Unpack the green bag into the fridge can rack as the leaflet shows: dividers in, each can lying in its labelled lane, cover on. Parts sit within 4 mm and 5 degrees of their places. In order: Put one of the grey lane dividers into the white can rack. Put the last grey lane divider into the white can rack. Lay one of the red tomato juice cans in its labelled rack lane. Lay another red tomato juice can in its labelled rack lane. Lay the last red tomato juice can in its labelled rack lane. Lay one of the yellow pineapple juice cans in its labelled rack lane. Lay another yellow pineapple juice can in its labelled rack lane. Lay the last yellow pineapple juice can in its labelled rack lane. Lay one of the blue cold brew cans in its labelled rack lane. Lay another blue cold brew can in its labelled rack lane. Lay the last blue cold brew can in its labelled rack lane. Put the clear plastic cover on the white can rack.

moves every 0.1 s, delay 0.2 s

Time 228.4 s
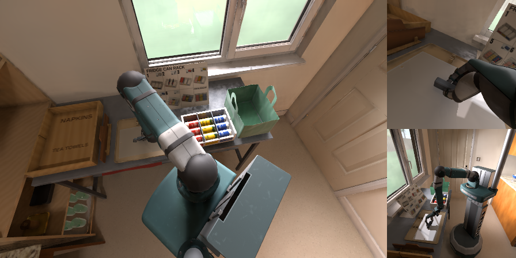C558 R418723377463593492477500597013t515533624i521561625m504561624e450588351 E448558

Rt502518494i500488496
Rt502520493i499486495m500495498
R500499500t502524491i499484494m500494498
R500492500
R500484500t502521492i499486495
R500477500t503522491i499485494
R501472500500500500500t503523491i499484494m500492497
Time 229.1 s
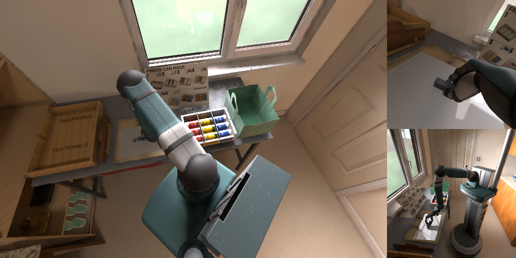C558 R418721377463593491477500597013t515534624i521561625m504562625e451586350 E448558

R503465502500501500500
R506459506500502500500
R515459513500505500500
R525463521500508500500
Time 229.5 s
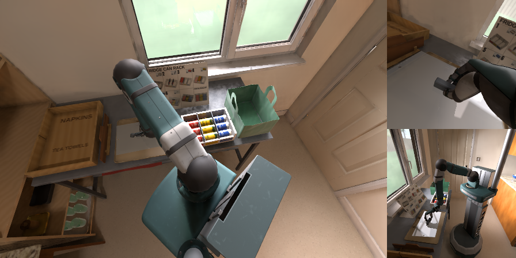C558 R419708377463593492478500598013t515534624i521561625m504562625e454575348 E448558

R530468526500509500500
R532471527500509500500
R534474528500510500500
R535476529500510500500
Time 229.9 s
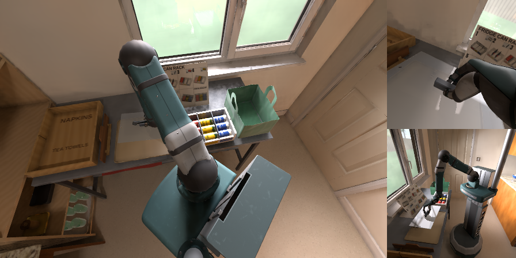C558 R429693387462592496489500599013t515534624i521561625m504562625e464560346 E448558

R536478530500510499500
R535479528500509499500
R528483523500507500500
R520488517500505500500
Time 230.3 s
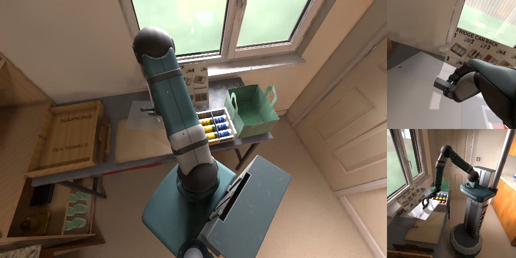C558 R444683399462593501504500600013t515534624i521561625m504562625e476552345 E448558

R511493509500503500500
R505497503
hold
hold
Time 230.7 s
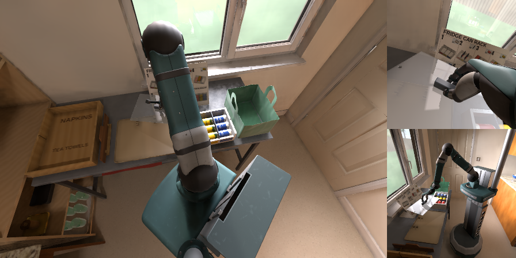C558 R451679405462592504511500599013t515534624i521561625m504562625e482549345 E448558

hold
B500500505
B500500515
B500500528
R499499499 B500500540
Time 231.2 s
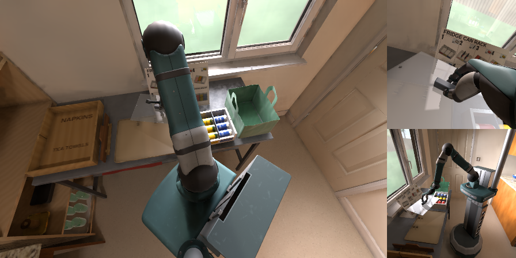C558 R451679405462593504511500599013t515534624i521561625m504562625e482549345 E448558

R499499499 B500500550
R499499499 B500500558
B500500565
B500500571
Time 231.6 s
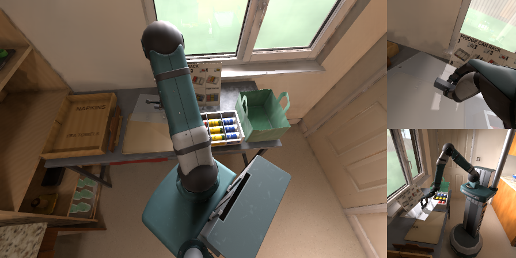C558 R450679405462593504511500599013t515534624i521561625m504562625e483549345 E448558

B500500576
B500500579
B500500580
B500500579
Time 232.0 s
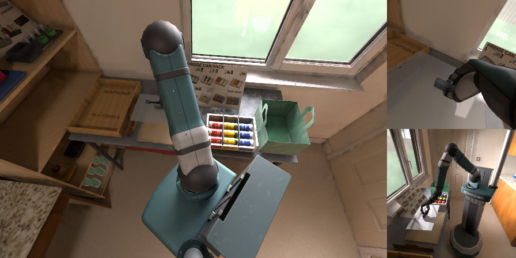C558 R450679405462593504510500599013t515534624i521561625m504562625e484549346 E448558

B500500576
B500500571
B500500565
B500500558
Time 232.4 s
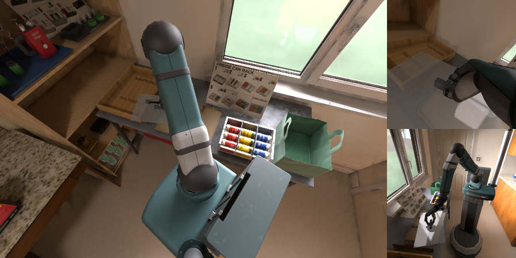C558 R450679405462593504510500599013t515534624i521561625m504562625e484549346 E448558

B500500549
B500500539
B500500528
B500500517
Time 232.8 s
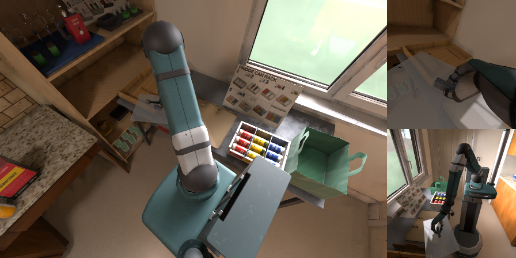C558 R450679405462593504510500599013t515534624i521561625m504562625e483549345 E448558

R501499501 B499500506
B494500499
B486500496
B476500494
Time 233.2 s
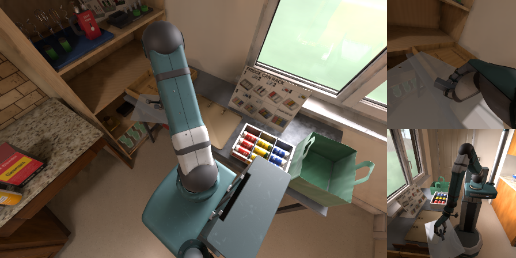C558 R451679405462593504511500599013t515534624i521561625m504562625e482549345 E448558

B467500493
B459500491
R501499499 B452500490
Rt504523491m501492496 B446501488
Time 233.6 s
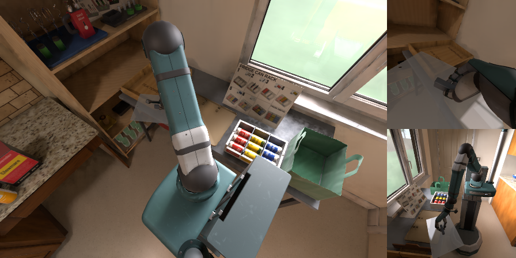C558 R451679405462593504511500599013t515534624i521561625m504562625e480549346 E448558

B440501487
B435501488
B432501488
B430501486
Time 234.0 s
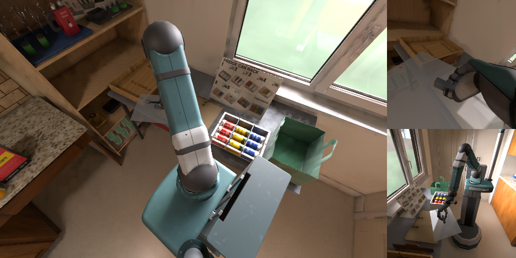C558 R451679405462593504511500599013t515534624i521561625m505561624e479549347 E448558

B430501486
B430501487
B432501487
B435501487
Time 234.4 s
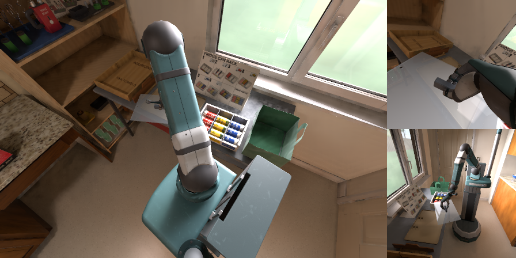C558 R451679405462593504511500599013t515534624i521561625m505561624e478549347 E448558

B439501488
B445501490
B451500491
B458500493
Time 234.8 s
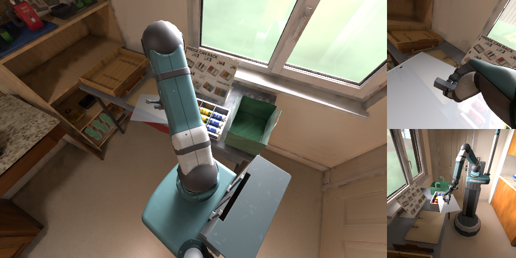C558 R451679405462593504511500599013t515534624i521561625m505561624e479549347 E448558

B466500493
B475500494
B484500496
hold
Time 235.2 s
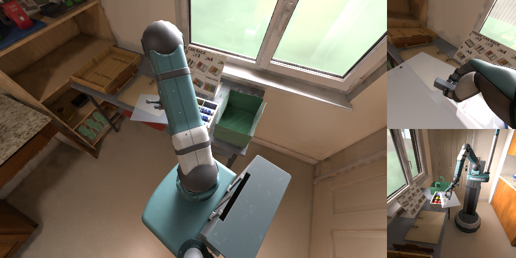C558 R450679405462592504511500599013t516534624i521561625m505561624e480549346 E448558

hold
hold
hold
hold
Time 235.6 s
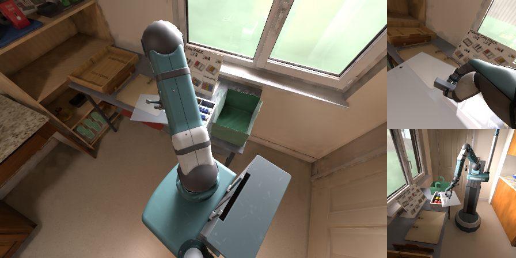C558 R451679405462593504511500599013t516534624i521561625m505561624e482549345 E448558

hold
hold
R510499505500502500500
R522499511501505500500
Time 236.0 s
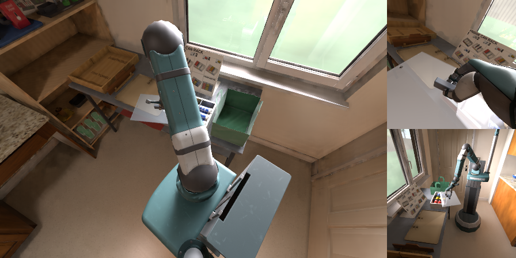C558 R451679405462593504511500599013t516534624i521561625m505561624e482549345 E448558

R535499517501508500500
R545499522501509499500
R550499524501510499500
R551500524501510499500
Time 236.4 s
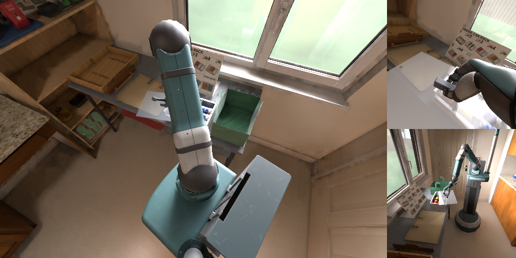C558 R461679411463593508519499598013t516534624i521561625m505561624e486549347 E448558

R551504523501510499500
R550510522501509498500
R543518517501507498500
R534524513501505498500
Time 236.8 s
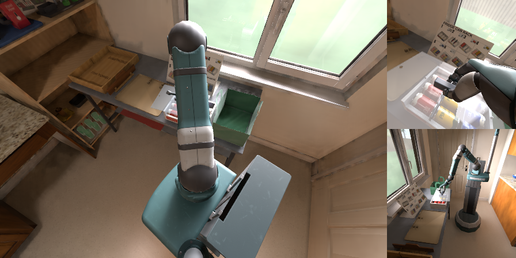C558 R482680422466593514533498594013t516534624i521561625m505561624e496552351 E448558

R520526507501503499500
R509524502
R503514500
hold
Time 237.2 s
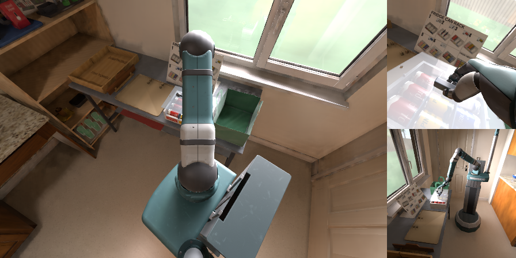C558 R493691426469593517539496592013t516534624i521561625m505561624e502560358 E448558

R501499499500500500500
hold
hold
hold
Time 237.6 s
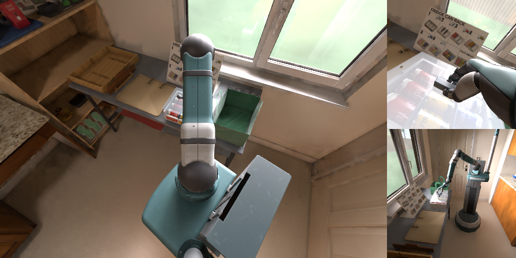C558 R494693427469593517539496592013t516534624i521561625m505561624e502563360 E448558

R500503501
R500507502500499499500
R501509502
R501507501
R500506499
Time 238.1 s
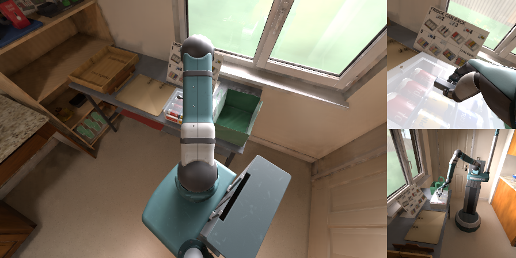C558 R494695427469594517539496592013t516534624i521561625m505561624e502565361 E448558

R500507499
R500507500
R500506500499501501500
R500504500
